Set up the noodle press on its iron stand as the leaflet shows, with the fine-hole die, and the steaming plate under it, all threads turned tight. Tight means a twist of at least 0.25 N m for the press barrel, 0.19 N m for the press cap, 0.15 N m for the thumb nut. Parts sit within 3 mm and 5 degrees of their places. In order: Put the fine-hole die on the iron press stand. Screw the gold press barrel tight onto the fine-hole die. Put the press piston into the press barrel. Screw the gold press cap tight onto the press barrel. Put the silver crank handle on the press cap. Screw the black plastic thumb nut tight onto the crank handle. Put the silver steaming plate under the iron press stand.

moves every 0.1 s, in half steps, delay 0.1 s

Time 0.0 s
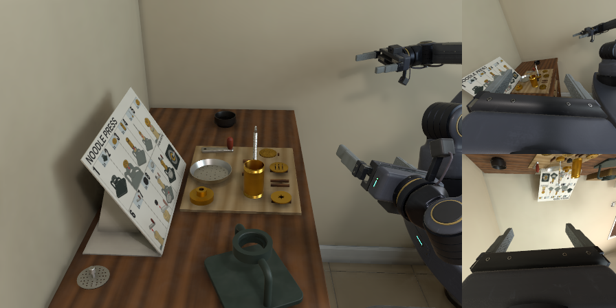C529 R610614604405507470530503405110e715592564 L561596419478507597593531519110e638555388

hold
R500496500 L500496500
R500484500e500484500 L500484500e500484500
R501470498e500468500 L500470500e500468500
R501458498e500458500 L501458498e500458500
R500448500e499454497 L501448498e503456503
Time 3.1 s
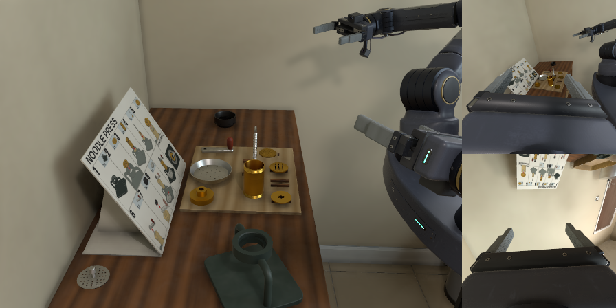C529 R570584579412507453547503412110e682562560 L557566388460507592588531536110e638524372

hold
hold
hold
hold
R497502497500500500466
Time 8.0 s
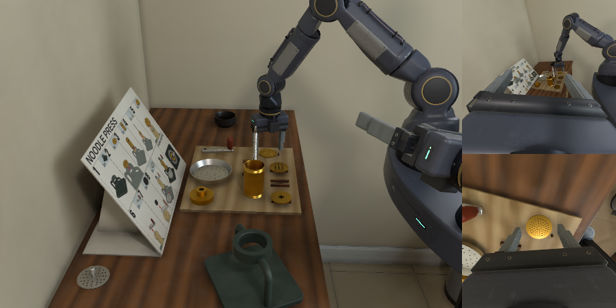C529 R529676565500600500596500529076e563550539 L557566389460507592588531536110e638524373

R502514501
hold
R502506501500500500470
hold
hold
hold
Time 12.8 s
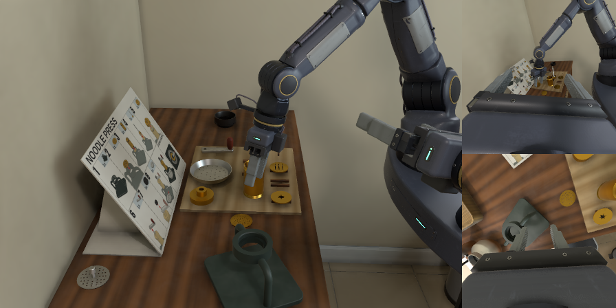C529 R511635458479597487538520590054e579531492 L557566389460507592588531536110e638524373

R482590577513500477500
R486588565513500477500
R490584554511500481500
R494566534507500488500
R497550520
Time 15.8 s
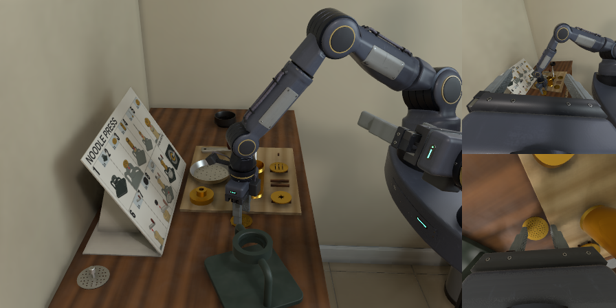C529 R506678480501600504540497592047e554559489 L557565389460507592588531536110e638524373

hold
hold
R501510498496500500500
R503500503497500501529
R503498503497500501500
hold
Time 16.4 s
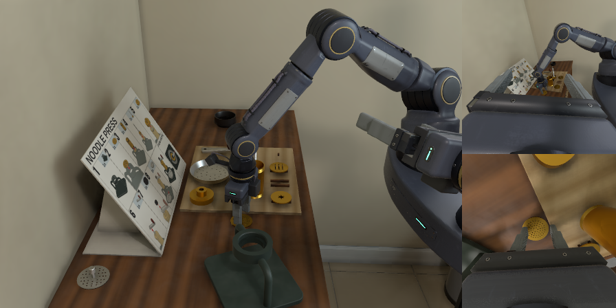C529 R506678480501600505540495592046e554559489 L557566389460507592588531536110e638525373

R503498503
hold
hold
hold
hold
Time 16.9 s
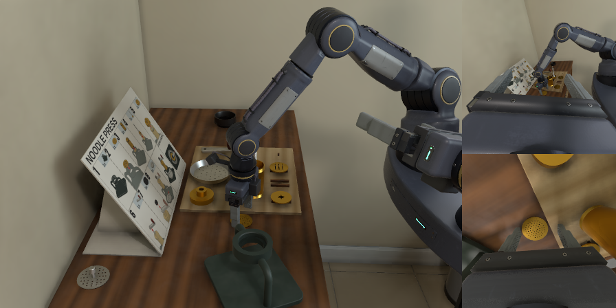C529 R506678480501600504540496592076e554558490 L557566389460507592588531536110e638524373

R502496501
R502484501
R500470500
R500460500
R503460499
R500466496496500500500
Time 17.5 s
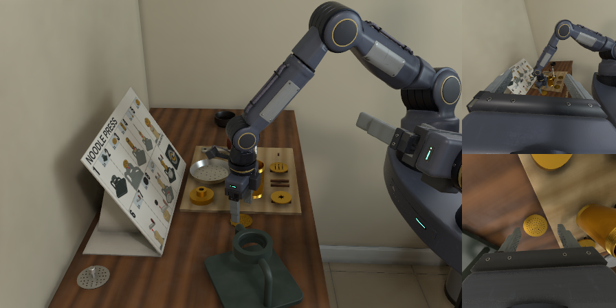C529 R506672480501600504540496592076e556555490 L557566389460507592588531536110e638524373

R500476494493500502500
R500486496
hold
R502500501498500499500
hold
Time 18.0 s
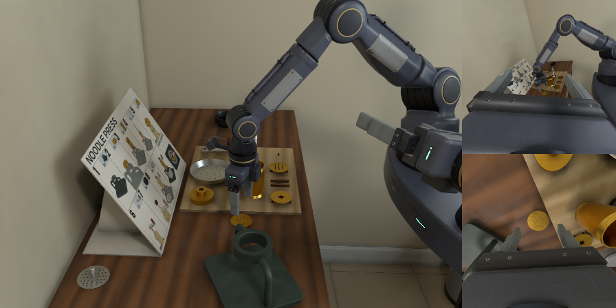C529 R506667479500600501540500592076e558551492 L557566389460507592588531536110e638524373

hold
R502520501
R501544498500498500500
R501556498
R500554500
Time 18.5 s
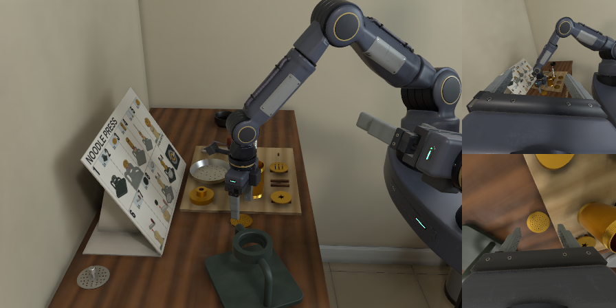C529 R506672479500600500539500592076e556554492 L557566389460507592588531536110e638524373

R501538503
R502522501
R502524501499500502469
R504524501497500501500
hold
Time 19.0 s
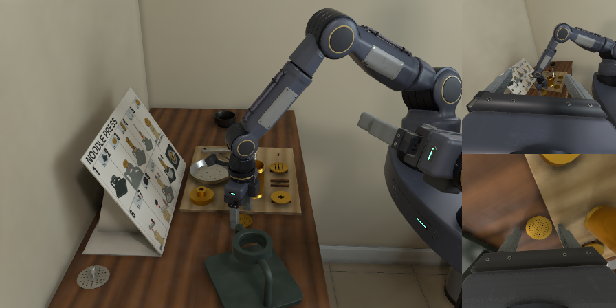C529 R505678478500600502539498592077e554559489 L557566389460507592588531536110e638524373

R502522501
hold
hold
hold
hold
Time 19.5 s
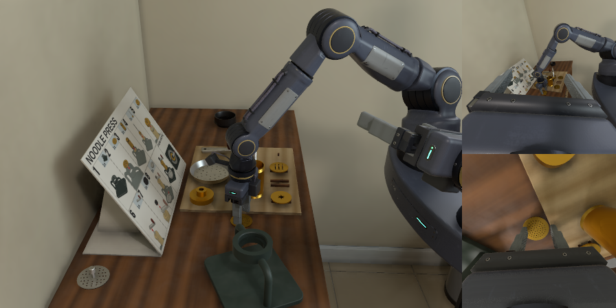C529 R506678480501600504540496592048e554559489 L557566389460507592588531536110e638524373

hold
R501510498496500500500
R503500503497500501528
R503498503497500501500
hold
hold
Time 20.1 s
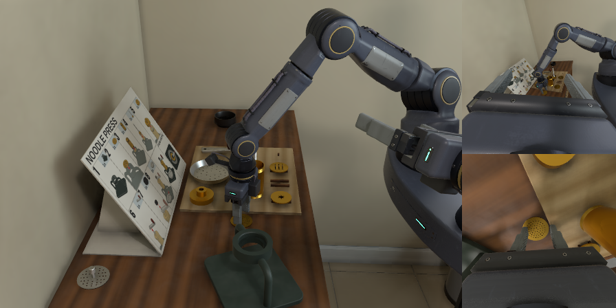C529 R506678480501600505540495592046e554559489 L557566389460507592588531536110e638525373

R503498503
hold
R501496503
R500484500
R500470500
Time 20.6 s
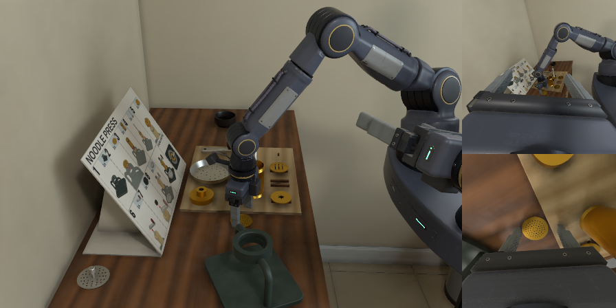C529 R506677480501600504540496592076e555558490 L557566389460507592588531536110e638524373

R502460501
R503460499
R500466496496500500500
R500476494493500502500
R500486496
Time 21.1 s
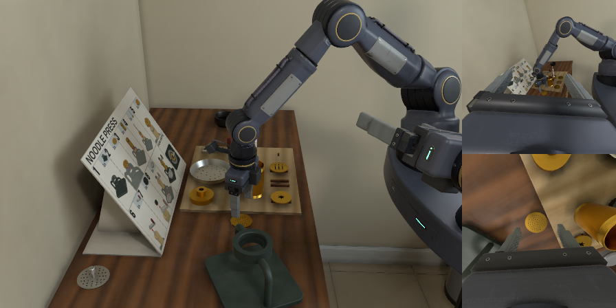C529 R506668480500600502540498592076e558552491 L557566389460507592588531536110e638524373

hold
hold
hold
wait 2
R503500503498500499500
R503502503
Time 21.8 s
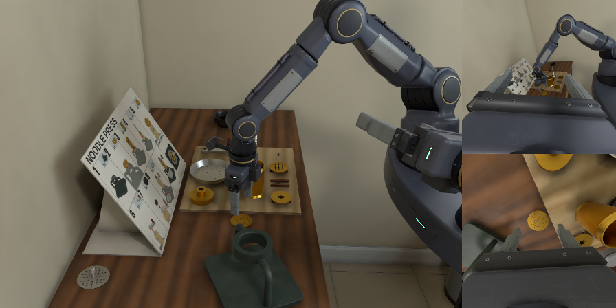C529 R506667479500600500540500592076e558551492 L557566389460507592588531536110e638524373

hold
hold
hold
R501520498
R501542498
R501554498502498501500
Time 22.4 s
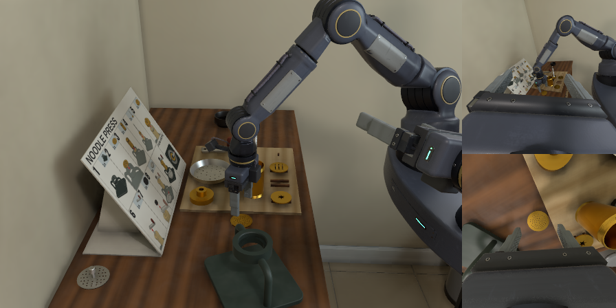C529 R506669479500600500540500592076e557553492 L557566389460507592588531536110e638524373

R500552500
R502536501
R501498503500500500500
hold
R502500501
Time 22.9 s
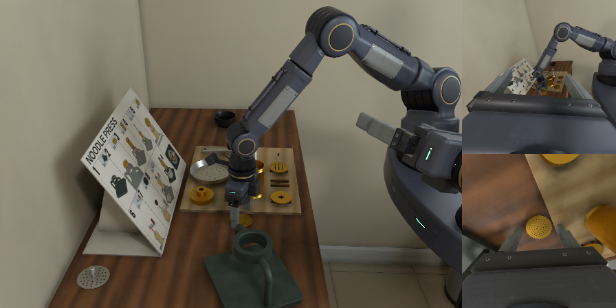C529 R506677478500600501539499592076e554558490 L557566389460507592588531536110e638524373

hold
hold
R502496501
R501482503
R501466503500496500500
R504462501500476500500
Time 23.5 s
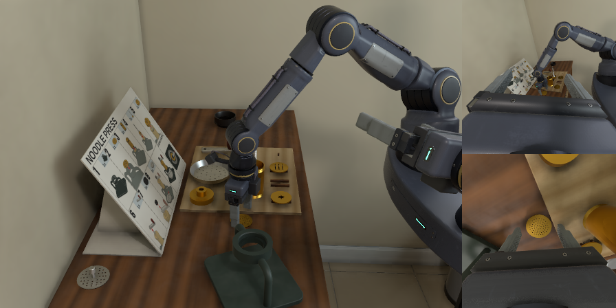C529 R506675478500600501539499592076e555558491 L557566389460507592588531536110e638524373

R509470499500452500500
R507480498500434500500
R506488500499424497500
R506490500499424497500
R506490500500422500500
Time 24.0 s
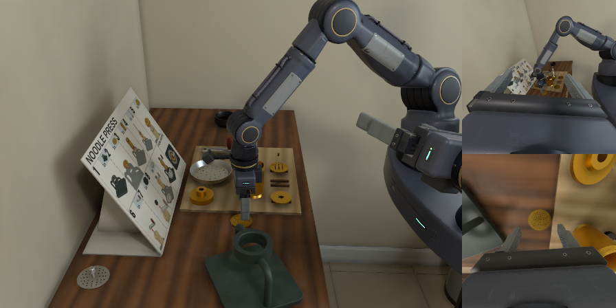C529 R507669478501600501485499599076e556553496 L557566389460507592588531536110e638524373

R504490501500422500500
R501490503498424499500
R499490502498424499500
R497492503498426499500
R495494502499432502500
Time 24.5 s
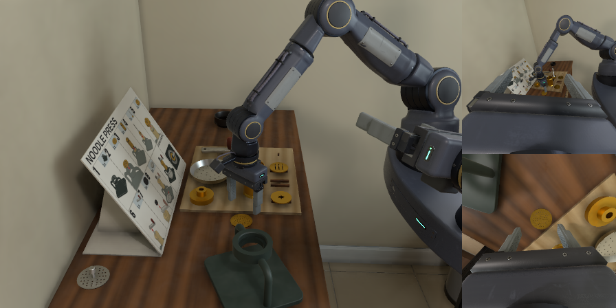C529 R507667478501600500423500564076e555552504 L557566389460507592588531536110e638524373

R494498504499440502500
R497502503500454500500
R497504503498466499500
R499502502500482500500
R501500503500496500500
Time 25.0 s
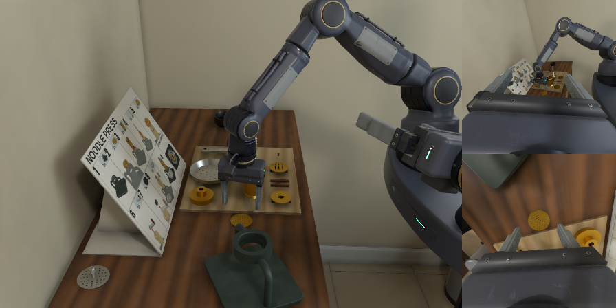C529 R505667478500600500403500523076e554555510 L557566389460507592588531536110e638524373

hold
hold
R502520501
R504542501
R504554501
R502550501
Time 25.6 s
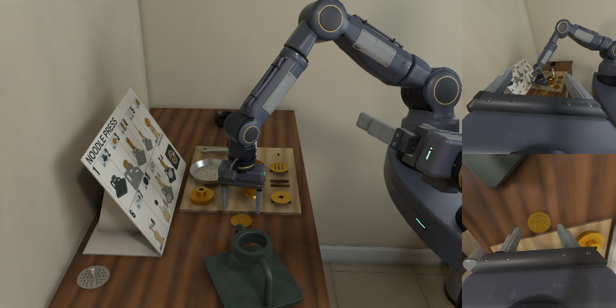C529 R506673478501600500403501523076e551559508 L557566389460507592588531536110e638524373

R502538501
R502520501
R501508503
hold
hold
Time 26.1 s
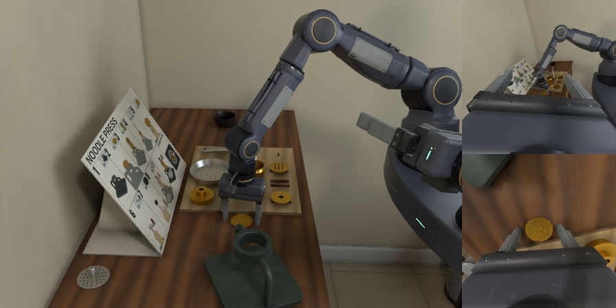C529 R506680478500600500403500523076e549563507 L557566389460507592588531536110e638524373

R502504501500500500470
hold
R504504501
hold
hold
hold
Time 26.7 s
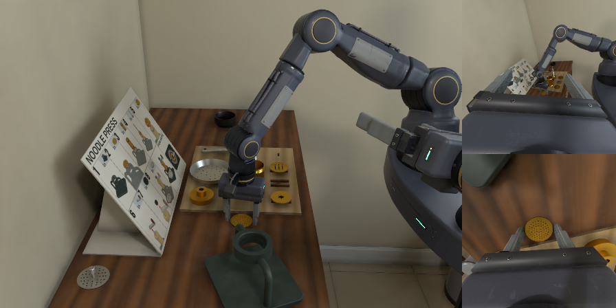C529 R506680478500600500403500523057e549563507 L557566389460507592588531536110e638524373

hold
hold
R502486501
R503464499
R500430487498508506500
R499408474494518511500
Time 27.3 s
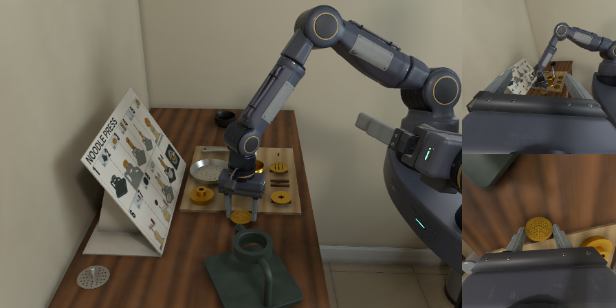C529 R506675478500600500403500524056e550561508 L557566389460507592588531536110e638524373

R497400456489528517500
R496400437484536526500
R499410423482542525500
R504418416479548516500
R508428409483552500500
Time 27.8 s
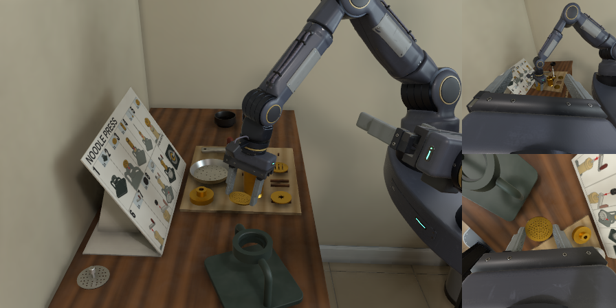C529 R505649461479597490417487555056e564542503 L557566389460507592588531536110e638524373

R514440407491554484500
R518454400500556472500
R522472401508554469500
R523494406508546473500
R519514422507538481500
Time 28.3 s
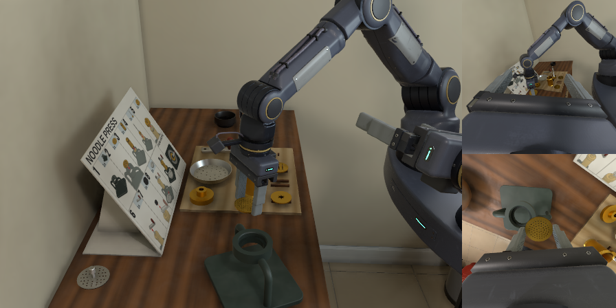C529 R509637435494600497454500589056e568543484 L557566389460507592588531536110e638524373

R512528451504526491500
R505532474501516496500
R504520491498508499500
R503506499
R501498503500500500500
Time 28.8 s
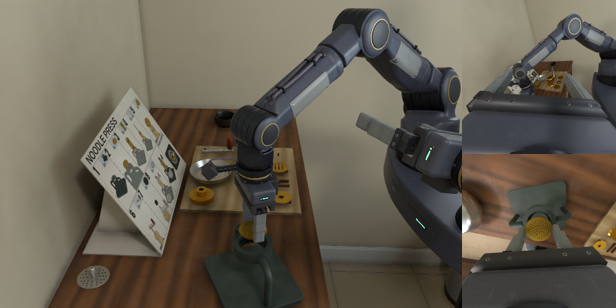C529 R511643424501600500471501596056e565554472 L557566389460507592588531536110e638524373

hold
hold
R501510503
R503520503499500502500
R503524503
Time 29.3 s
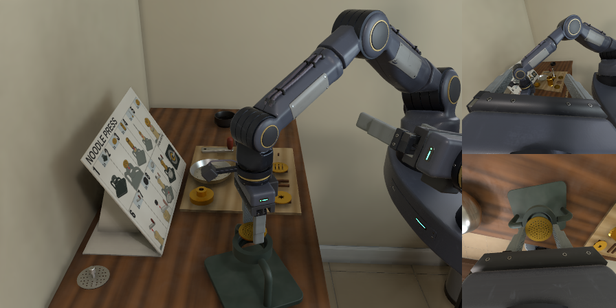C529 R511646424500600500471500596056e565555472 L557566389460507592588531536110e638524373

R501522503
R501518503
R501512503
R501508503
R502506501
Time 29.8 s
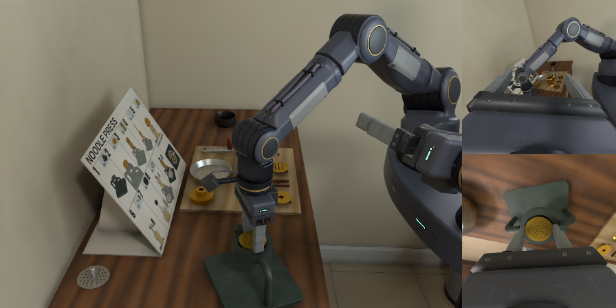C529 R511650425500600500471500596056e564557471 L557566389460507592588531536110e638524373

hold
hold
R502502501500500500512
hold
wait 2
R503502503
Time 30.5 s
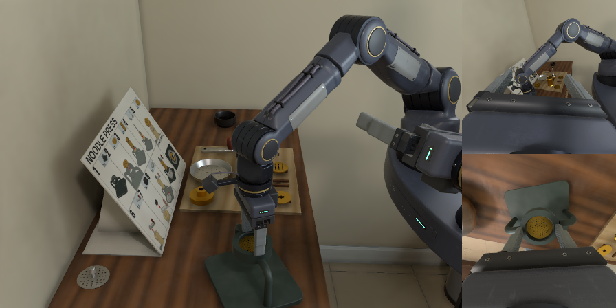C529 R511651424500600500471500596069e564557471 L557566389460507592588531536110e638524373

hold
hold
hold
R503482503
R501460509499498502512
R498432533496482509500
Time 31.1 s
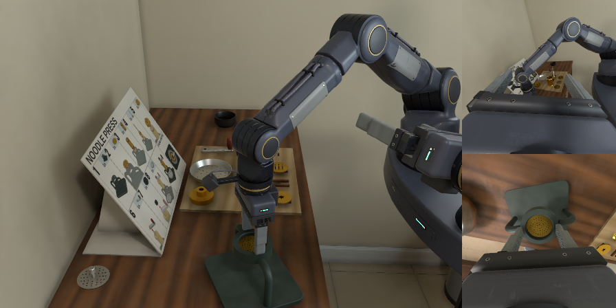C529 R511648424500600500471500596068e564557471 L557566389460507592588531536110e638524373

R496418562494464517500
R495426588489452528500
R495448603491444535500
R496464614499438532500
R497474621510436525500
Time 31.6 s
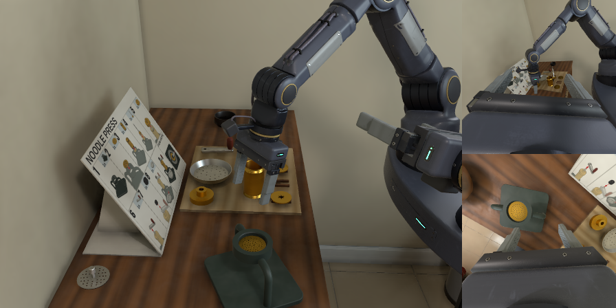C529 R509631445479597489435494576080e573536491 L557566389460507592588531536110e638524373

R503486623519436518500
R507496622524436511500
R507506622528436506500
R510516628528436500500
R516528623525440486500
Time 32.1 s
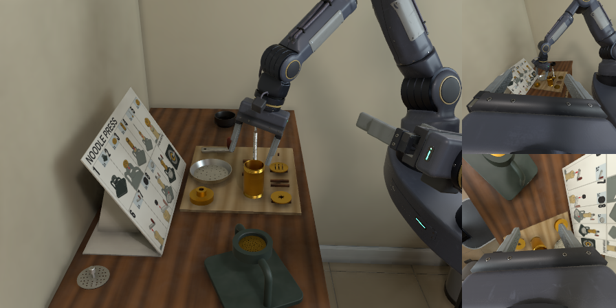C529 R510630478473596492406475522080e580529516 L557566389460507592588531536110e638524373

R518536618521444472500
R517546603515452467500
R515552578509462471500
R512552554507474481500
R508544529503484493500
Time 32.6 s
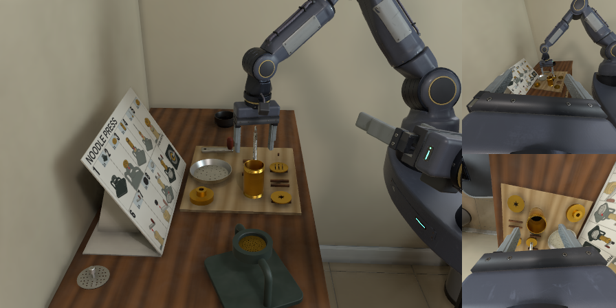C529 R514642505498600499403498476080e574536530 L557566389460507592588531536110e638524373

R505524510501492498500
hold
R502498501
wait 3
R501498498
hold
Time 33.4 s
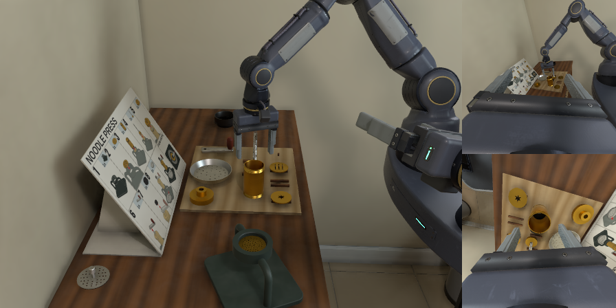C529 R515646508500600500404500471080e571538532 L557566389460507592588531536110e638524373

hold
hold
R502516501
R502534501
R502546501
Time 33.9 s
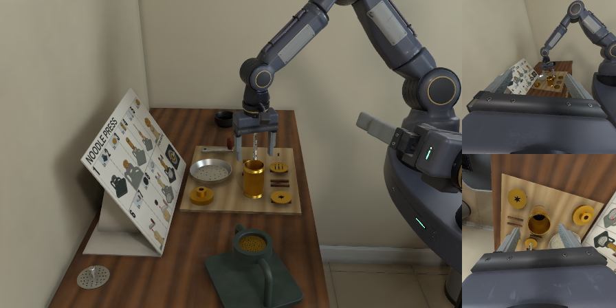C529 R515649507500600500404500471080e570539531 L557566389460507592588531536110e638524373

R504548501
R503544503
R501536503
R500524500
R502514501
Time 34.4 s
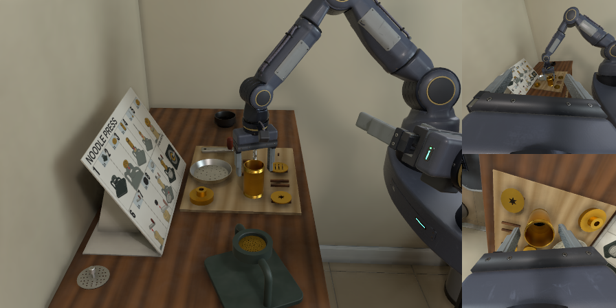C529 R515661507501600500404501471080e564545530 L557566389460507592588531536110e638524373

hold
R502500501
hold
R502498501500500500466
hold
hold
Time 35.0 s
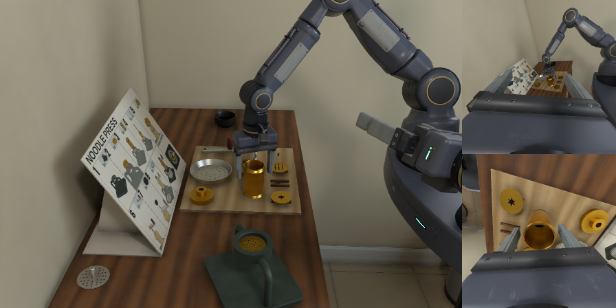C529 R515662507500600500404500471080e563546530 L557566389460507592588531536110e638524373

hold
hold
hold
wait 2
R502482501
R501458498501498503500
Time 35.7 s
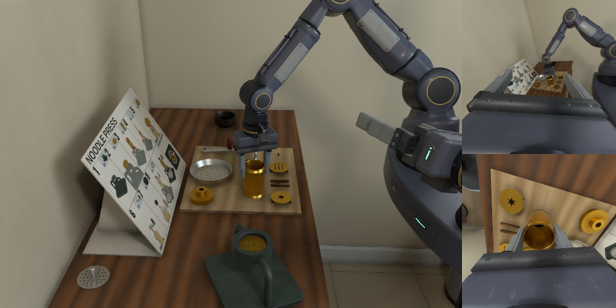C529 R515662507501600500404501471058e563546530 L557566389460507592588531536110e638524373

R496428483499488508500
R494408466499476515500
R488404442498462527500
R483410421499452536500
R483422410503448531500
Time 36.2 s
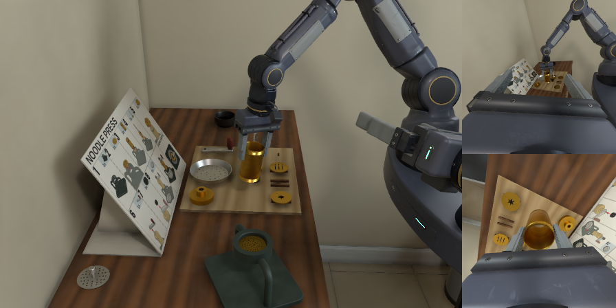C529 R512641498485599498414486451058e574536530 L557566389460507592588531536110e638524373

R485430403506442524500
R487436397508436514500
R492444397511434506500
R493450393511430506500
R497458390511430506500
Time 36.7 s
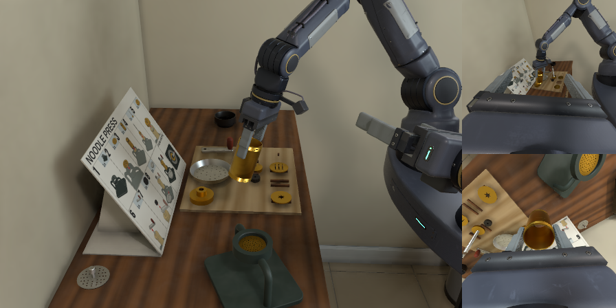C529 R508624470473596492459481411058e576532524 L557566389460507592588531536110e638524373

R499466389514430503500
R504476388518430496500
R508490388521432484500
R512504395524438477500
R514520407520446475500
